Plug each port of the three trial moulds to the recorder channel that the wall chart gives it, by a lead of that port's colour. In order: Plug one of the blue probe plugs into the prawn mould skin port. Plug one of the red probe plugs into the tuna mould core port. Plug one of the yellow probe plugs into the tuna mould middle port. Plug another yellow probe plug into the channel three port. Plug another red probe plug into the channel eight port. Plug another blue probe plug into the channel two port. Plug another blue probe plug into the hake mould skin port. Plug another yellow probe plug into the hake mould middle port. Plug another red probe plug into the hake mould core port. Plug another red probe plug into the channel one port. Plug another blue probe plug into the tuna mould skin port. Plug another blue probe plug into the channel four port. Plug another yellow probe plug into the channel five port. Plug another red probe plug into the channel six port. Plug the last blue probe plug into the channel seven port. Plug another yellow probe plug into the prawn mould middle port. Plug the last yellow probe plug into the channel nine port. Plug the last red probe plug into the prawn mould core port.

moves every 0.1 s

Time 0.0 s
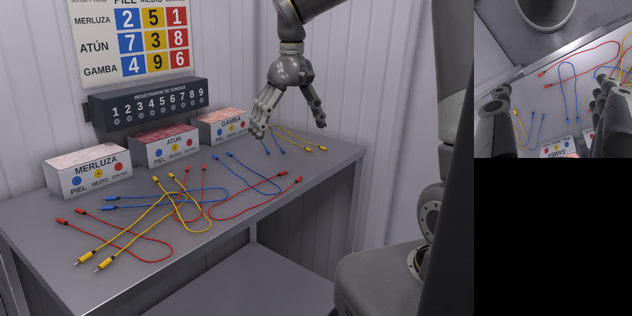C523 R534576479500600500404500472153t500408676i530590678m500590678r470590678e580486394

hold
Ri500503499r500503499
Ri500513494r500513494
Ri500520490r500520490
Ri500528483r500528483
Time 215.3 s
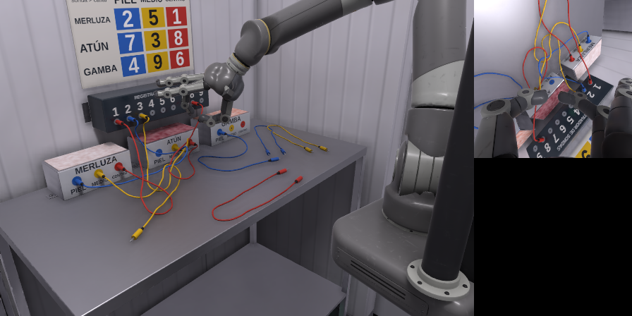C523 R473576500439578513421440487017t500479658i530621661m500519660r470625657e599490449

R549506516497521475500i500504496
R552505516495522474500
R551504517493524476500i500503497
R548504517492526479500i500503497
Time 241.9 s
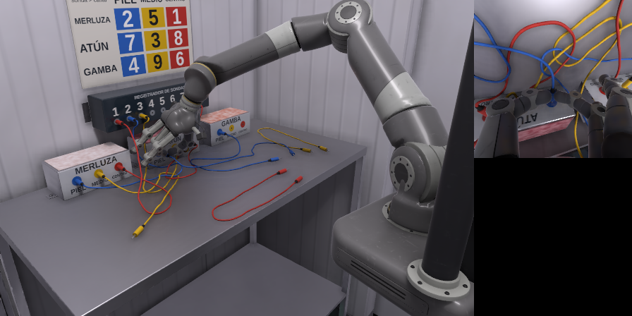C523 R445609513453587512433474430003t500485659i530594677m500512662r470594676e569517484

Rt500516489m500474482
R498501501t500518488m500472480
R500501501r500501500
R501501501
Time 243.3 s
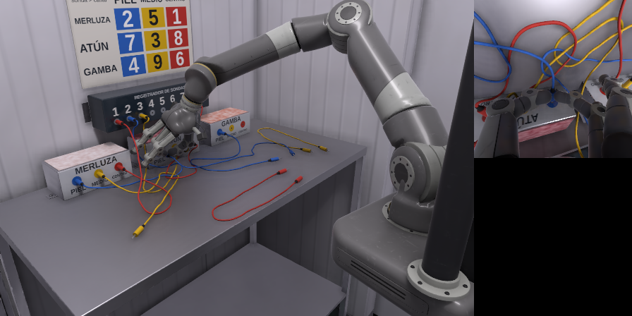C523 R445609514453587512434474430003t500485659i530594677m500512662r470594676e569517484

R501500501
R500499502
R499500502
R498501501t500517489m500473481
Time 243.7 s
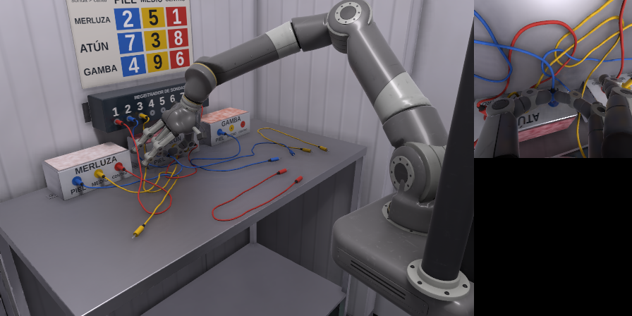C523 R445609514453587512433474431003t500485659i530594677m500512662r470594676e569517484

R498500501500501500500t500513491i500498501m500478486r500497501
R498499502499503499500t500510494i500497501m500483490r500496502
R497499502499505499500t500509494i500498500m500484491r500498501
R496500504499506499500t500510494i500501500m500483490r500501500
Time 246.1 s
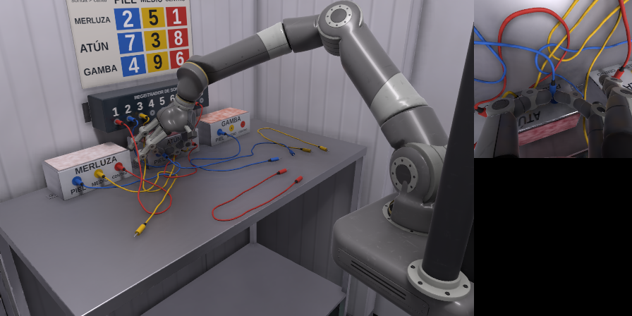C523 R442609517457589515423472442003t500485660i530594677m500512662r470595676e563518483

R497500505
R497500505
R497500506
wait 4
R497500505t500517488i500503499m500474481r500502499
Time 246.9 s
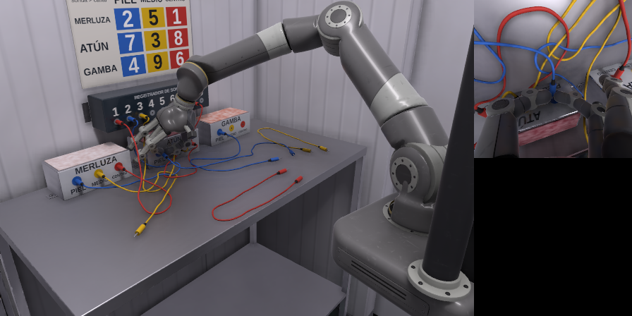C523 R442609517456589515423472443003t500485660i530594677m500512662r470595676e563519483

R498500505t500509493i500514493m500485489r500513493
R498500504t500500497i500517491m500499496r500521487
R499501503501498501500t500496499i500526483m500505498r500525483
R500502500502494501500t500495499i500519485m500506499r500523484
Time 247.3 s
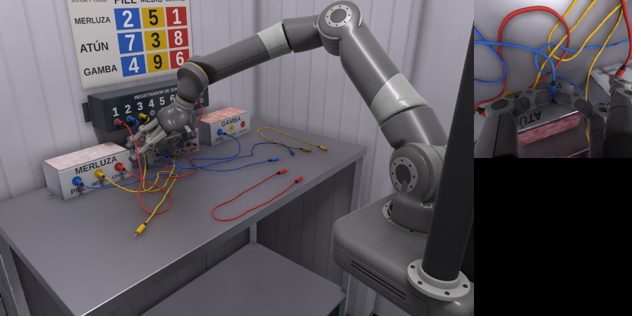C523 R442609518456589515423472443004t500485658i530608670m500512660r470603672e564518483

R501504495503490501500t500494500i500511491m500506500r500523483
R501506491504487500500t500493501i500505496m500502500r500521485
R500507489504485500500r500523483
R498507489t500492503r500526481
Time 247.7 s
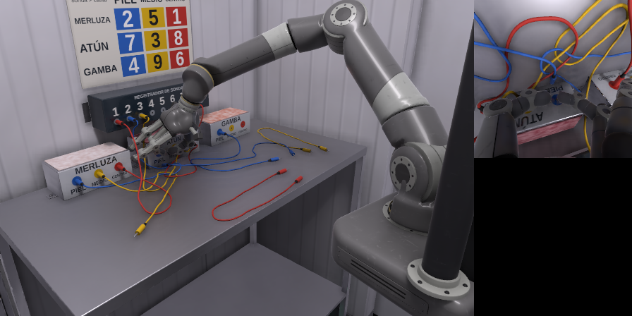C523 R444610517454587515429473435010t500484656i530623659m500518660r470603672e567518484

R496506491t500492503r500533473
R495505491501493499500t500491503r500535470
Rt500490504
Rr500538465
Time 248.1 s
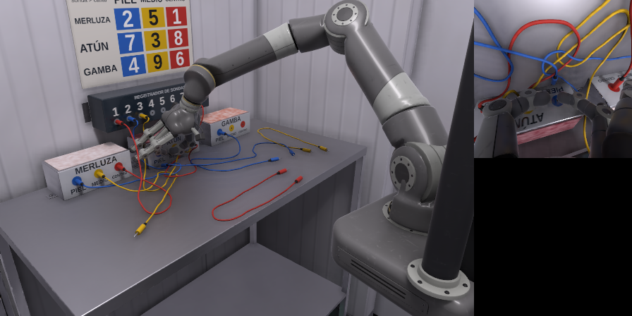C523 R445610517454588514430474434011t500484655i530625657m500517660r470603673e567518484

Rt500489505r500541461
Rt500501503m500495500r500529477
R494505490t500503502r500523482
Rt500504502m500495500r500522484
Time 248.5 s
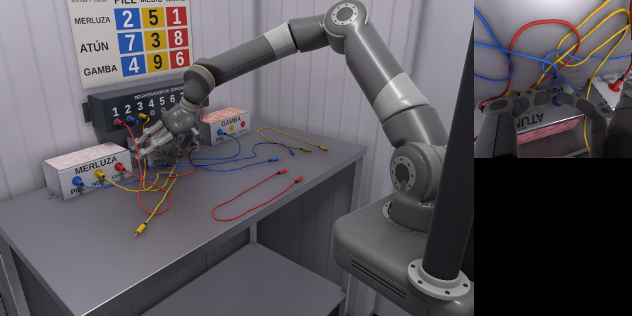C523 R445610517454588514430474434006t500486656i530625657m500514660r470603672e567518484

R494505492t500503501m500495500
Rt500502501m500495500r500522485
Rt500502501m500495500
Rt500503501m500495500
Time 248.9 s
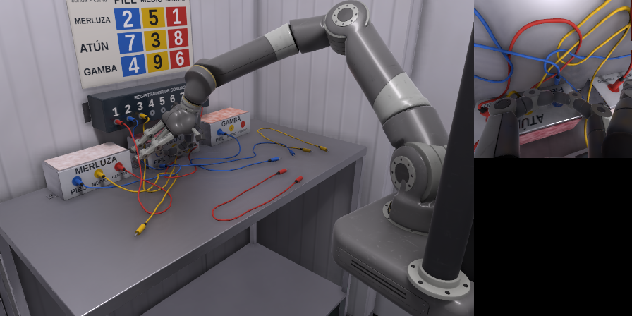C523 R445611517453587514431473433000t500490657i530625657m500510661r470603673e568518485

Rt500503501m500494499
Rt500504501m500493499
Rt500502500m500496498
Rt500503497i500498502m500491494r500520485
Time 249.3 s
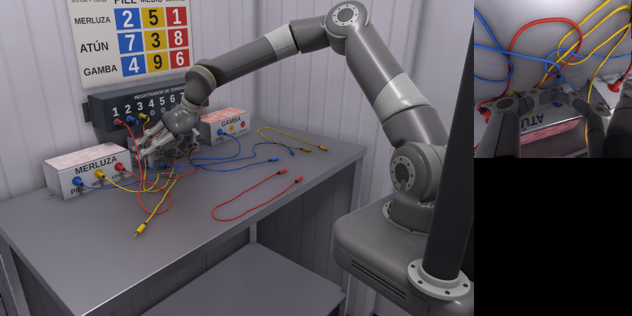C523 R445611517453587513431473433000t500492659i530625657m500510663r470603673e568518485

R492503493t500509494i500495504m500482488r500514490
R491503494t500514490i500493506m500474482r500512492
R490503496t500515489i500493506m500472480r500511492
R490504497t500515490i500492506r500510493
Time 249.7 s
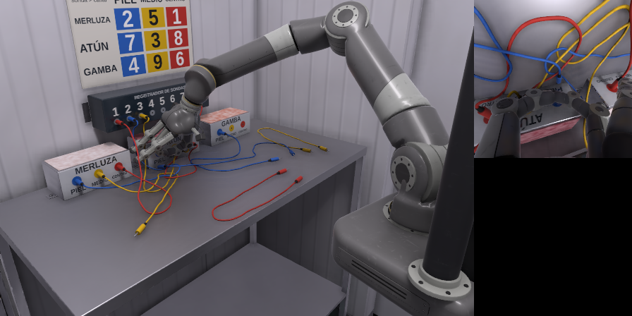C523 R444610517452587513432473432000t500492657i530619662m500508661r470600675e568519485

R489504499i500492506m500473481r500510494
R488504500i500492506r500510494
R489504501i500492505r500511493
R490503501
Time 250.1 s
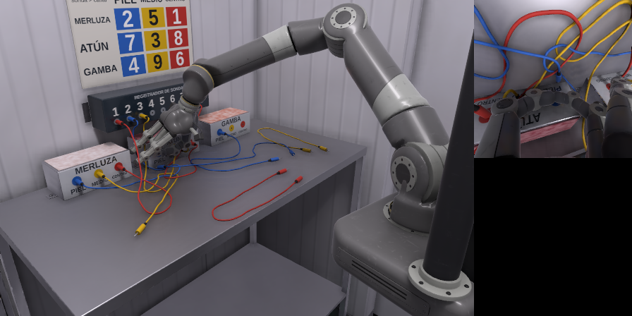C523 R443610517452587513433473431000t500492657i530609669m500508661r470596677e566520486

Ri500497502r500510494
R493504499i500496502r500506497
Ri500495502r500504497
Ri500497501
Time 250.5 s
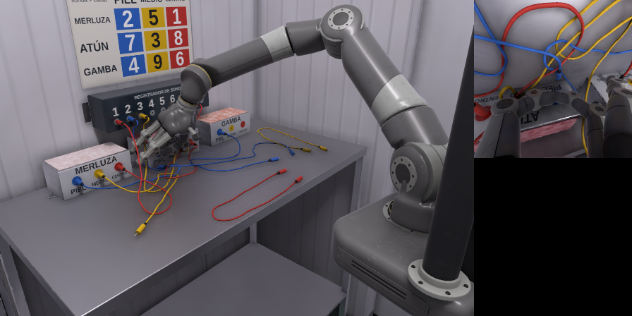C523 R442610518453587513433474430000t500492657i530602673m500508661r470594678e565521486

Ri500496502r500505497
Ri500494503r500502499
Rr500502499
hold
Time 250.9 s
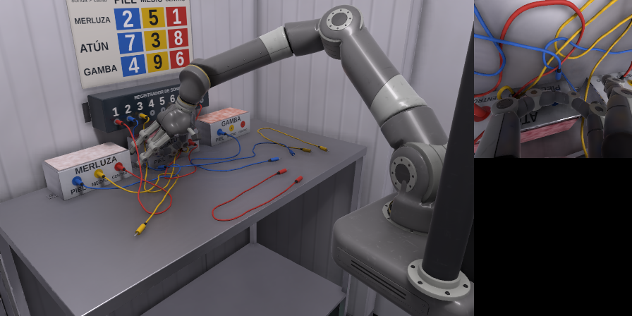C523 R441611518453587513433474430000t500492657i530597676m500508661r470592678e565521486

Ri500498501
hold
Ri500499500
hold
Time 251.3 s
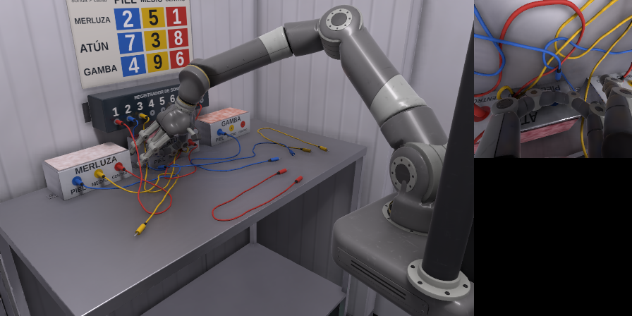C523 R441611518453588513433475430000t500492657i530595676m500508661r470592678e565521486

hold
hold
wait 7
R498503498
R498503497
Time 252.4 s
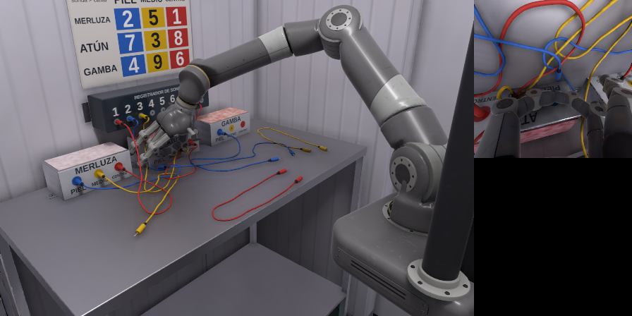C523 R441611518454588513433475430000t500492657i530594676m500508661r470591678e564521486

R497504497
R496504497
hold
R495503499
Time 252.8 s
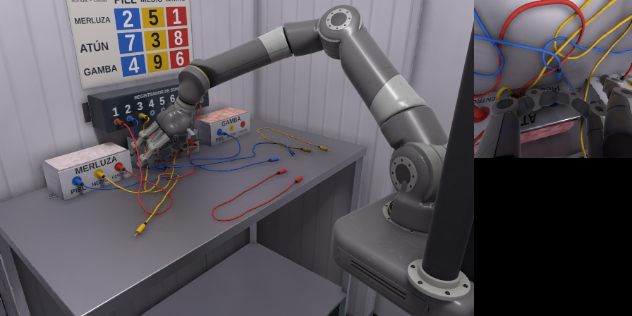C523 R441611517454588513433475430000t500492657i530594676m500508661r470590678e564521485

hold
hold
R497503498
hold
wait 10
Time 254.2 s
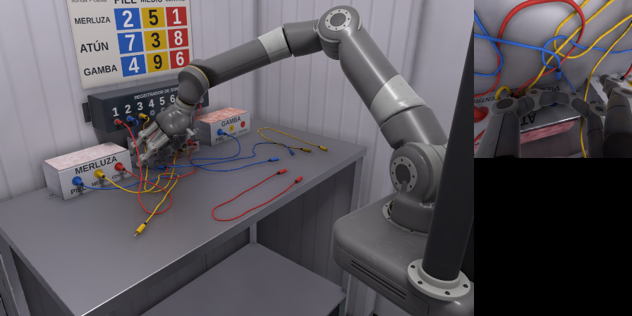C523 R441611518454588513433475430000t500492657i530594676m500508661r470589679e564521485

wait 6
R497503497
R497504496
R496505497
R496507498
R494507498
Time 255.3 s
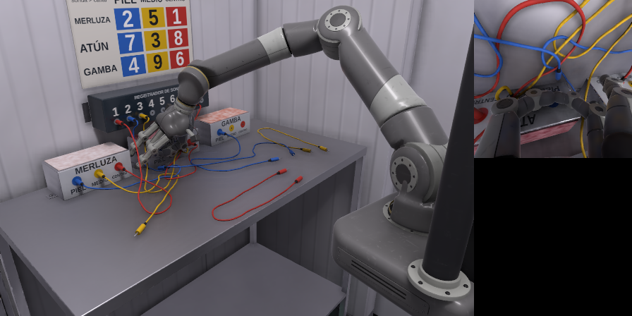C523 R440612517454588513433475430000t500492657i530594676m500508661r470589679e564521485

R493505496
R493503495
R494502495
R495500496
